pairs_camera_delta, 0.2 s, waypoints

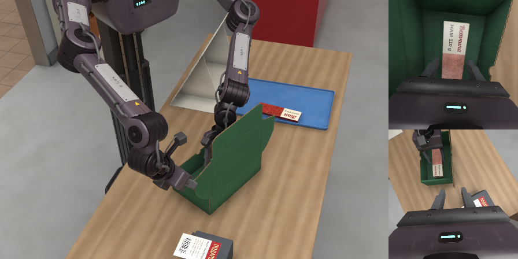R -22 137 1261, 44 32 84, 72 43 -54, 40. L 72 129 1542, -11 85 52, -72 -42 54, 69. Base. Camera 1168, -5 -75 -66

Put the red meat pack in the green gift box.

R: position x=+0 y=+0 z=+0 rotation rx=+0.0 ry=+0.0 rz=+0.1 | L: position x=+2 y=-39 z=-27 rotation rx=+0.0 ry=-0.7 rz=-0.7 | base forward=+0 left=+0 turn_left=+0.0
